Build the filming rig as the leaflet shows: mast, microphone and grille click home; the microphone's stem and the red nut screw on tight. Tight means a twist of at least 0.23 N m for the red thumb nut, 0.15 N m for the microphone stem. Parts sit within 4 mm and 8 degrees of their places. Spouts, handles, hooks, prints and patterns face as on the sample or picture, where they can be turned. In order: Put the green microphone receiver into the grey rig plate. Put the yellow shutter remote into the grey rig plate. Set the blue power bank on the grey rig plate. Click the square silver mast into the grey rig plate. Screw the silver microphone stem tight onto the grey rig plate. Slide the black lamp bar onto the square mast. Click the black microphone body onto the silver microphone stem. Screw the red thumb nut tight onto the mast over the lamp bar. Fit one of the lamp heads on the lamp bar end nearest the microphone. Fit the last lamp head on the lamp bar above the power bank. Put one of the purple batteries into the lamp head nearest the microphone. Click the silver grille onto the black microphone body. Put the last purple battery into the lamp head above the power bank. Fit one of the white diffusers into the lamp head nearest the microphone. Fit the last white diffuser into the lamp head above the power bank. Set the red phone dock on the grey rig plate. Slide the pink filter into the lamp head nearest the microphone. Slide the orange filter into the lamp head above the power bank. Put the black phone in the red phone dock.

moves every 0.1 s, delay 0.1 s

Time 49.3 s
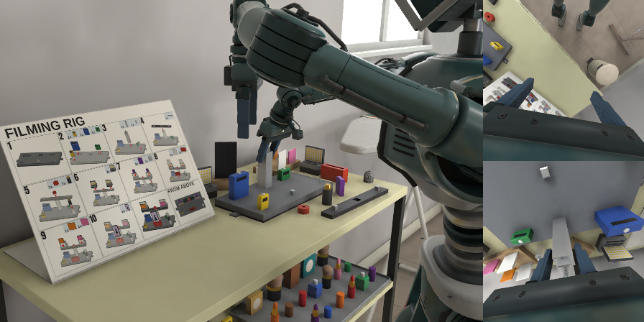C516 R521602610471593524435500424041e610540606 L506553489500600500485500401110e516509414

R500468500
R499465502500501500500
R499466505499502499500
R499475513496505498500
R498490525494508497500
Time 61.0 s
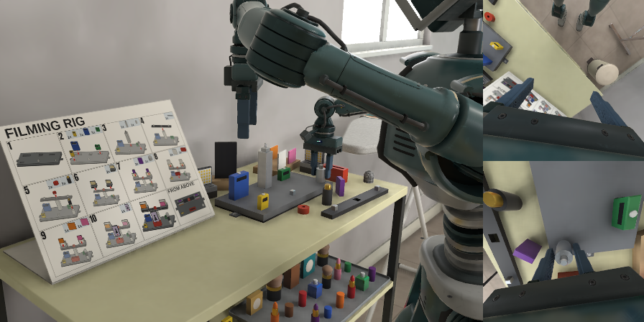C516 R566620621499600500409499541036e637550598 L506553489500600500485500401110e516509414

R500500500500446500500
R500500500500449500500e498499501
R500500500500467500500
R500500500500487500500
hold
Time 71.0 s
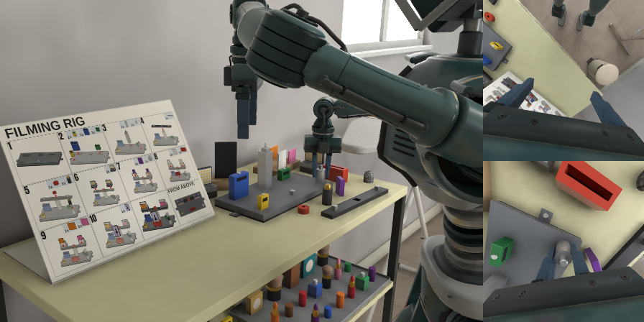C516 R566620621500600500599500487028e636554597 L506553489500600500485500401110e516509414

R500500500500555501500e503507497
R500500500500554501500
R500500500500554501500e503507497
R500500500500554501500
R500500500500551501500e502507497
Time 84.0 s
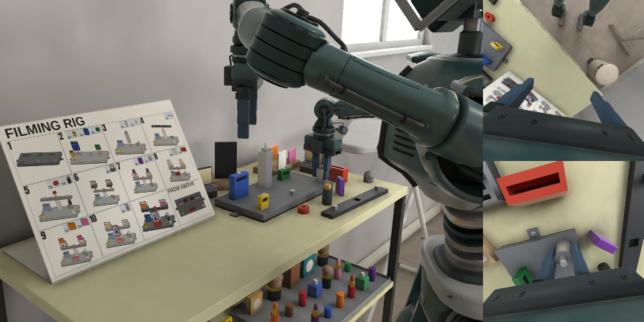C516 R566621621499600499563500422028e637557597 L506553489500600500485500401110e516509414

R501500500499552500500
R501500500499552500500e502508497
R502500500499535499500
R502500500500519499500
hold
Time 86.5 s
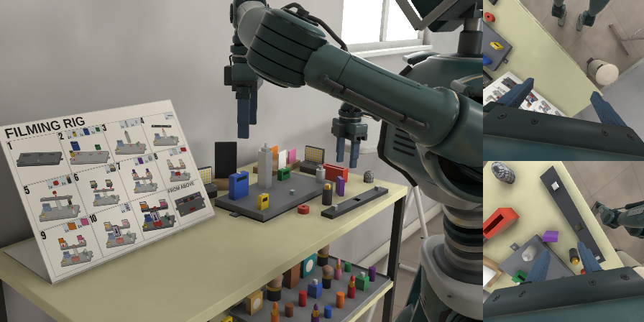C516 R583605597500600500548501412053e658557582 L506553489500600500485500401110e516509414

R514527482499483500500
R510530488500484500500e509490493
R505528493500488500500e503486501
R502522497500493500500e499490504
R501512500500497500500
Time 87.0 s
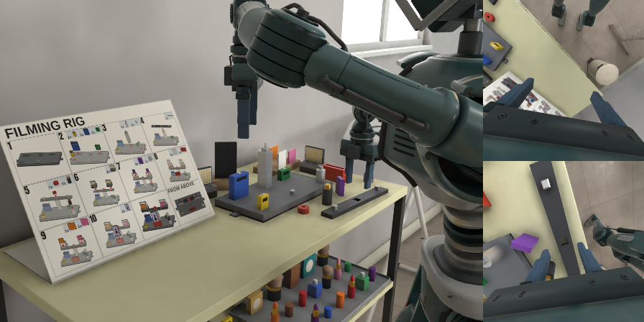C516 R588619590500600499570500428053e662552579 L506553489500600500485500401110e516509414

R500504500
hold
hold
R500509501e497493505
R500518501e493487510
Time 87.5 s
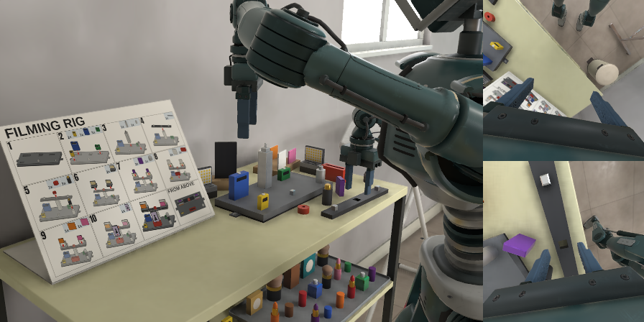C516 R588622590499600500571500430053e661551580 L506553489500600500485500401110e516509414

R501522500e493492509
R500519499e495500505
R500511500
hold
hold
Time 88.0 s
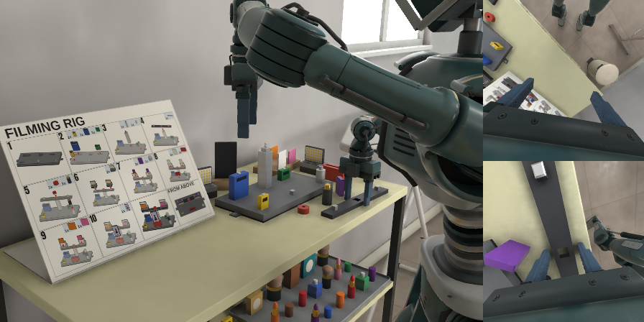C516 R588630590500600499571500429053e659550583 L506553489500600500485500401110e516509414

R500500500500500500478
hold
hold
hold
R500498500
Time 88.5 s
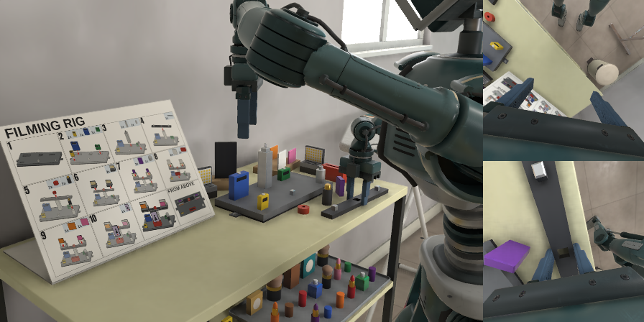C516 R588630590500600499571500429037e659550583 L506553489500600500485500401110e516509414

R500490500
R498479500
R492465502500499500500e500497500
R484455505e494499506
R474454507500499500500e483501516
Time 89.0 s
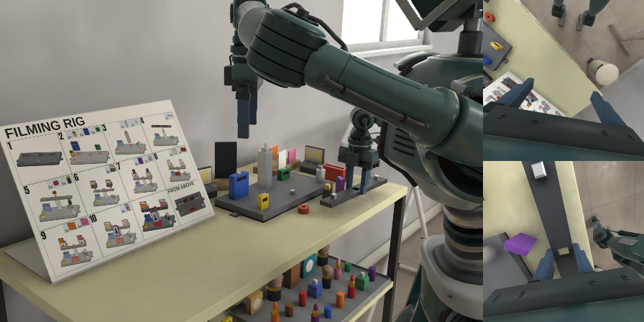C516 R586619591500600500571500430037e660548582 L506553489500600500485500401110e516509414

R466458509500498500500
R460464511
R455469513500499500500
R452475514500499500500
R450478514500498500500e449492526
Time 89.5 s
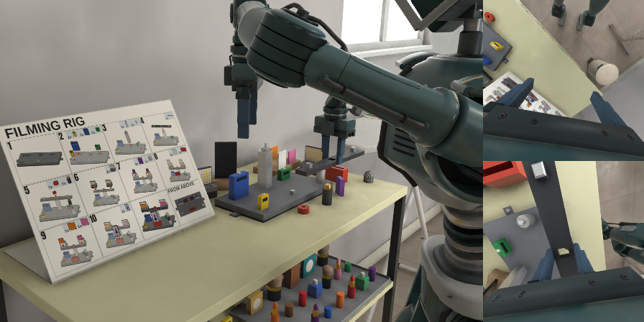C516 R564598597500600499573499432037e639546597 L506553489500600500485500401110e516509414

R450481514e451493521
R449482515501499501500
R449483515501498500500
R449483515
R450485515
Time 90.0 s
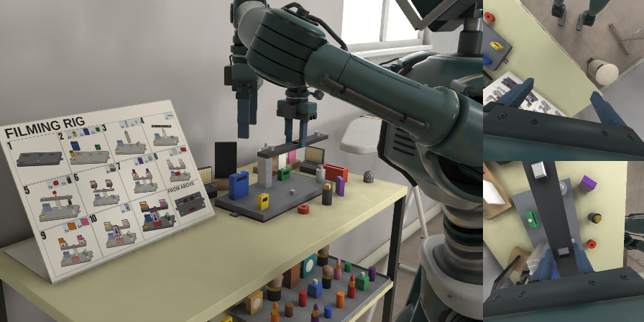C516 R538589604501600500575499434037e612539606 L506553489500600500485500401110e516509414

R453489514500499501500
R465499510
R478507507
R491507504
hold
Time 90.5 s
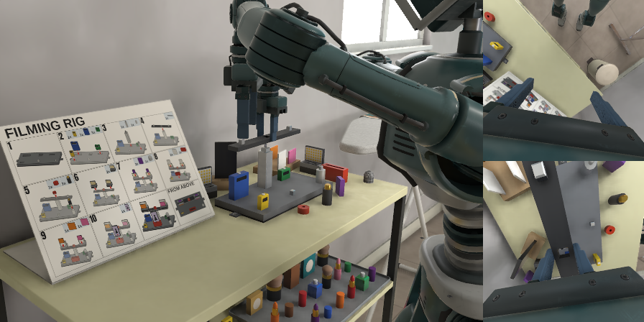C516 R522588609500600499576499435037e597536606 L506553489500600500485500401110e516509414

hold
hold
R500503500
R500507500
R501509501
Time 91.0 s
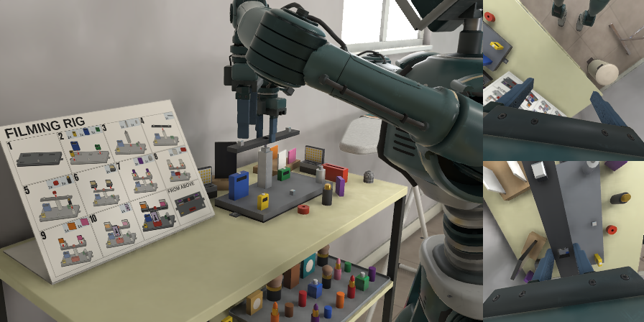C516 R522589609500600499576499435037e597536606 L506553489500600500485500401110e516509414

R501508500
R501509500
R500510500
R500510500
R500509500500500500500
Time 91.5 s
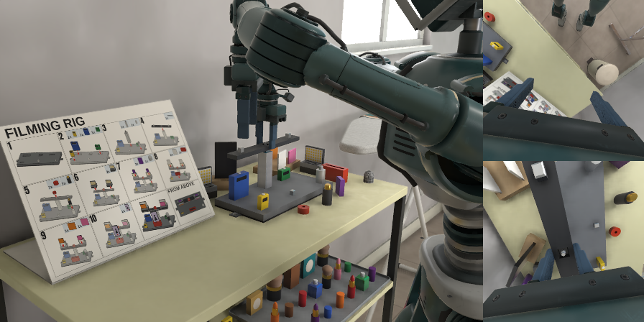C516 R522595609500600499576500435037e597537606 L506553489500600500485500401110e516509414

R500505500
R500502500
hold
hold
R500502500500500500510
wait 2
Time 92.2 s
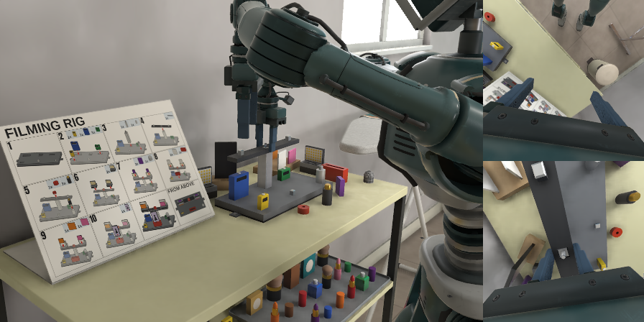C516 R522596609500600499576500435042e597538606 L506553489500600500485500401110e516509414

hold
R500494500
R500485500
R503477498500499500500
R508474496500497500500
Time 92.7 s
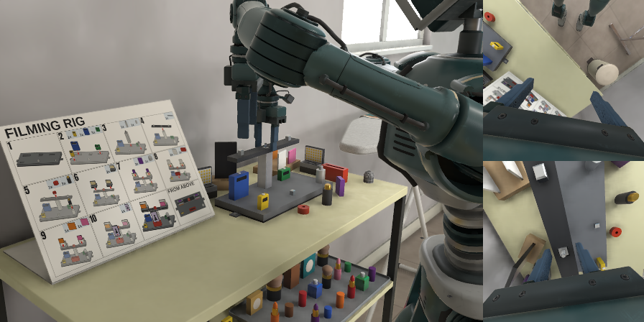C516 R522592609500600499576500435047e597537606 L506553489500600500485500401110e516509414

R518481492500493500500
R531495486500488500500
R540508482500484500500
R542515480500482500500
R542518480500481499500e540511494
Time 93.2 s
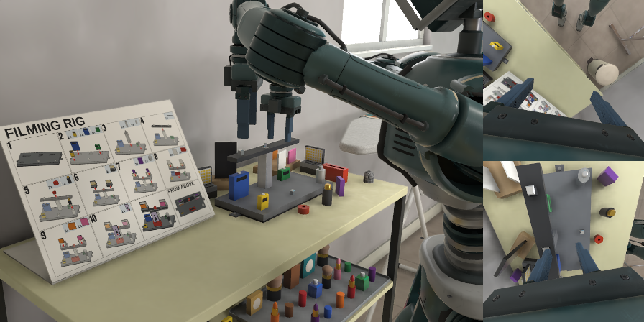C516 R536588603499600500587501451047e613540605 L506553489500600500485500401110e516509414

R541520481500481499500e540513491
R540521481499481500500
R539523481499481500500
R538527483500481499500
R533530485500482500500
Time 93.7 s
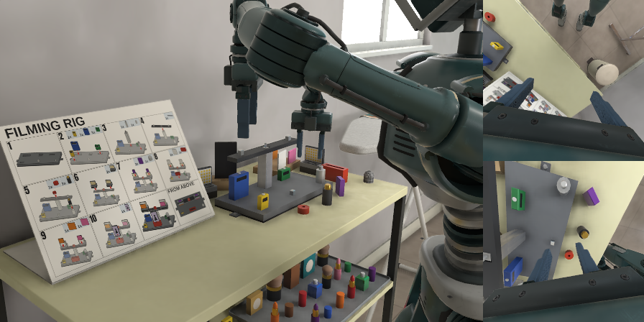C516 R557600593500600500599500483047e634545600 L506553489500600500485500401110e516509414

R525531489500486500500e522503489
R515527493500491500500e512501494
R506518497e503501498
R502508499500499499500
hold
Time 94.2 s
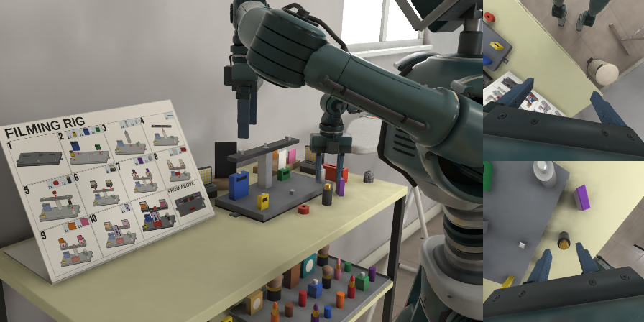C516 R566613589500600500600500502047e640545597 L506553489500600500485500401110e516509414

R500500500500500500500
hold
hold
R500508501
R500517501
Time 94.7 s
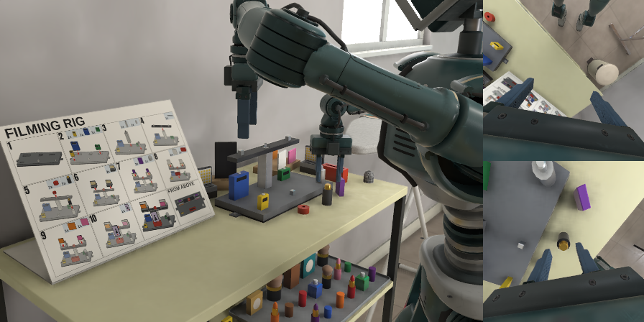C516 R566613589500600500600500502047e640545597 L506553489500600500485500401110e516509414

R500523500
R500525500
R500523500
R501519500
R500511500
